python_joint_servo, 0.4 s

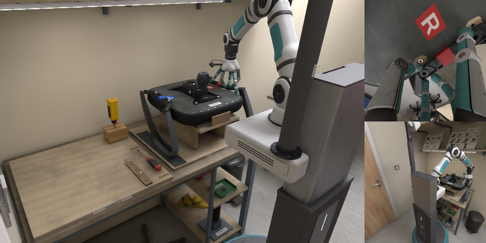R joints 23 32 94 -2 53 69, 588 -231 265, 0 -4 -100, -1 -100 4, 28, tips 0 -23 145, 100 -32 140, 13 17 145, -13 18 145, -89 -29 145. Torso joints 738. Base. Camera -426 854 791, 71 -54 -46, -60 -80 2
arm.servo_j([0.399, 0.560, 1.639, -0.044, 0.926, 1.208])
arm.gripper.move(0.028)
arm.move_thumb(0.000, -0.023, 0.145)
arm.move_index(0.100, -0.032, 0.140)
arm.move_middle(0.013, 0.017, 0.145)
arm.move_ring(-0.013, 0.018, 0.145)
arm.move_little(-0.089, -0.029, 0.145)
torso.move(0.738)
base.move(0.000, 0.000, 0.000)

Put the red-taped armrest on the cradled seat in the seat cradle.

arm.servo_j([0.405, 0.590, 1.592, 0.013, 0.959, 1.160])
arm.gripper.move(0.066)
arm.move_thumb(0.000, -0.043, 0.146)
arm.move_index(0.108, -0.035, 0.133)
arm.move_middle(0.024, 0.034, 0.147)
arm.move_ring(-0.025, 0.034, 0.147)
arm.move_little(-0.109, -0.035, 0.133)
